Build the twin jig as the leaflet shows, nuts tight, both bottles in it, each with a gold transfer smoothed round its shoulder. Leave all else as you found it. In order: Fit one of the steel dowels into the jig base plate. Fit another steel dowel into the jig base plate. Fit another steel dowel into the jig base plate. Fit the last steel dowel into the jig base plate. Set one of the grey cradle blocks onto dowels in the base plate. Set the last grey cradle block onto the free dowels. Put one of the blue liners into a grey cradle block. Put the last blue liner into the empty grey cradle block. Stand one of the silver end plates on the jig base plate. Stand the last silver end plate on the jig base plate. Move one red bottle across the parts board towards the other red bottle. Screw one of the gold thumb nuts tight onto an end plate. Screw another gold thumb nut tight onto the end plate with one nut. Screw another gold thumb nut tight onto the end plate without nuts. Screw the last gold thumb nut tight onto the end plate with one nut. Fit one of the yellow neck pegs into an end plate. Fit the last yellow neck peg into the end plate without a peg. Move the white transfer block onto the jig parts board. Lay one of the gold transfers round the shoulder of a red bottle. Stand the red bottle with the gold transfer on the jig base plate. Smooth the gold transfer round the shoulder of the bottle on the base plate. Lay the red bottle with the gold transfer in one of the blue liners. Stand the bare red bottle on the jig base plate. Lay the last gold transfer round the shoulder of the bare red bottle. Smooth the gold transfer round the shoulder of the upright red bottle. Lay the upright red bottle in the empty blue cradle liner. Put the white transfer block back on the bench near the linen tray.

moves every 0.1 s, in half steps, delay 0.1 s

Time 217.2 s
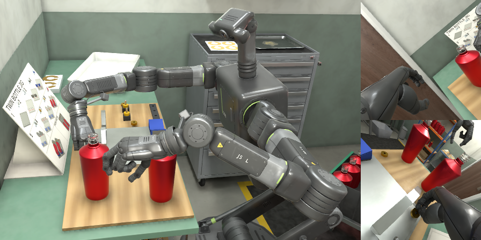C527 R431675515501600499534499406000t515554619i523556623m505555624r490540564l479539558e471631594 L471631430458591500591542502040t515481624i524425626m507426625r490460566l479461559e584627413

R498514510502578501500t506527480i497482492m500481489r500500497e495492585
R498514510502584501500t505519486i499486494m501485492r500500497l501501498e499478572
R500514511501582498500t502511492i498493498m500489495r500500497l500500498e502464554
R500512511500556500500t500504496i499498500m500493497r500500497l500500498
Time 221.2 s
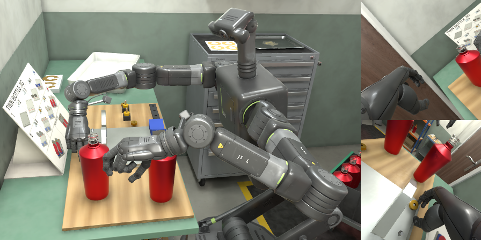C527 R424678516501600500518500402030t515525624i524570625m506569625r490541566l479539559e472632593 L471632430458591500591542502040t515481624i524425626m507426625r490460566l479461559e584627413

R543496475i500499500
R570494502m500501501
R564498528e494498576
R537500543t508503500e498498563
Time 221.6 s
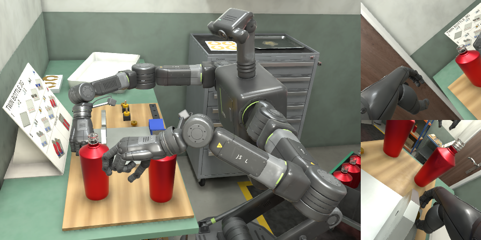C527 R434678516500600500518500402036t509519624i524569625m506570625r490541566l479539559e471632602 L471631430458591500591542502040t515481624i524425626m507426625r490460566l479461559e584627413

R492498540t509507500e499500525
R447498517t502502500e500502466
R424500494m499496499
R446500472m499494498
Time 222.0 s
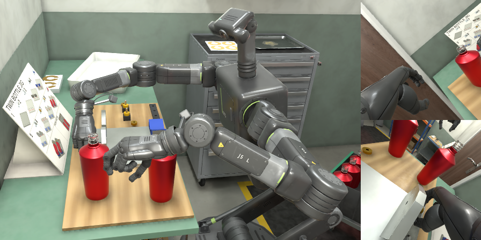C527 R426677518500600500519500402032t516525624i524573626m506571626r490541566l479539559e471632598 L472631430458591500591542502040t515481624i524425626m507426625r490460566l479461559e584627413

R490500458m500498499
R534496470
R565496498m500501500
R564498517500496500500e494498564
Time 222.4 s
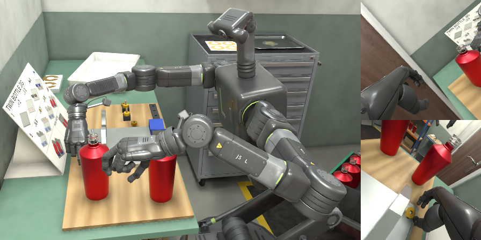C527 R430677513499600500518500402032t509522624i524569625m506569625r490541566l479539559e471632597 L471631430458591500591542502040t515481624i524425626m507426625r490460566l479461559e584627413

R525498520499486497500
R489496513498478499500t510507500
R483498506498476499500t505506499
R494500504500474500500t502505499
